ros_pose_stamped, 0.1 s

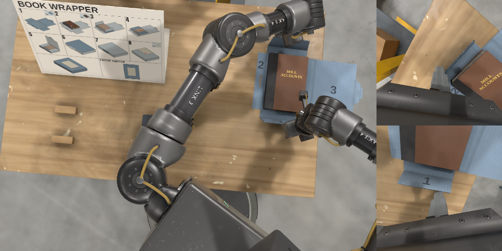R 441 -7 56, -3 -2 -100, 81 -59 -1, 0. L 674 208 59, 11 6 -99, -58 -81 -12, 0. Base. Camera 169 208 1270, 6 5 -100, 60 -80 0
right_pose: {position: {x: 0.4407, y: -0.0074, z: 0.0565}, orientation: {x: 0.890, y: 0.455, z: -0.020, w: 0.003}}
right_gripper: {position: 0.0000}
left_pose: {position: {x: 0.6737, y: 0.2083, z: 0.0590}, orientation: {x: -0.950, y: 0.306, z: -0.043, w: 0.047}}
left_gripper: {position: 0.0000}
base: {forward: 0.0000, left: 0.0000, turn_left: 0.000}

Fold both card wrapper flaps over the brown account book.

right_pose: {position: {x: 0.4521, y: -0.0002, z: 0.0374}, orientation: {x: 0.891, y: 0.455, z: -0.006, w: -0.002}}
right_gripper: {position: 0.0001}
left_pose: {position: {x: 0.6643, y: 0.2022, z: 0.0376}, orientation: {x: -0.951, y: 0.308, z: -0.011, w: 0.007}}
